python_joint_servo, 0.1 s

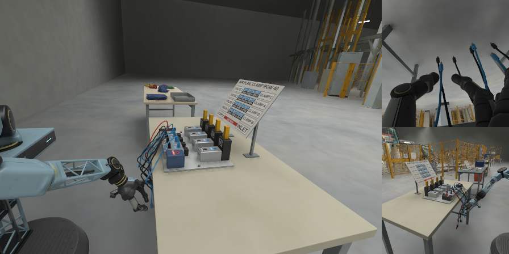R joints 66 85 59 129 -144 52 6, 654 -76 624, 55 4 -83, 13 98 14, 27, tips 0 -26 176, 30 125 157, 0 24 178, -30 125 157. Torso joints 413. Base. Camera 681 -839 1309, 24 92 -32, 97 -23 5
arm.servo_j([1.150, 1.485, 1.033, 2.253, -2.521, 0.913, 0.113])
arm.gripper.move(0.027)
arm.move_thumb(0.000, -0.026, 0.176)
arm.move_index(0.030, 0.125, 0.157)
arm.move_middle(0.000, 0.024, 0.178)
arm.move_ring(-0.030, 0.125, 0.157)
torso.move(0.413)
base.move(0.000, 0.000, 0.000)

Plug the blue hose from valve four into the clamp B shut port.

arm.servo_j([1.143, 1.586, 1.008, 2.198, -2.620, 0.959, 0.181])
arm.move_index(0.030, 0.124, 0.157)
torso.move(0.414)
